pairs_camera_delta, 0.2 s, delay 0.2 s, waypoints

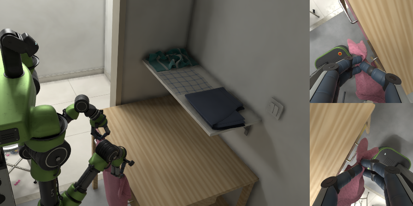R -162 332 1565, 3 77 63, -45 57 -68, 0, tips 0 -6 142, 12 8 145, -12 8 144. L -284 182 1753, 2 78 63, 99 8 -13, 0, tips 0 5 142, 12 -7 145, -12 -6 144. Base. Camera 2104, 10 -81 -58

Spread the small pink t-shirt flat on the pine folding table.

R: position x=+1 y=+0 z=+1 rotation rx=-0.4 ry=-0.1 rz=+0.8 grip=+1 thumb thumb_x=+0 thumb_y=+15 thumb_z=-8 index index_x=+0 index_y=-13 index_z=-5 middle middle_x=+0 middle_y=-13 middle_z=-6 | L: position x=+1 y=+0 z=+1 rotation rx=-0.1 ry=-0.1 rz=+0.1 thumb thumb_x=+0 thumb_y=-15 thumb_z=-8 index index_x=+0 index_y=+14 index_z=-6 middle middle_x=+0 middle_y=+10 middle_z=-6 | base forward=+72 left=+6 turn_left=+0.0
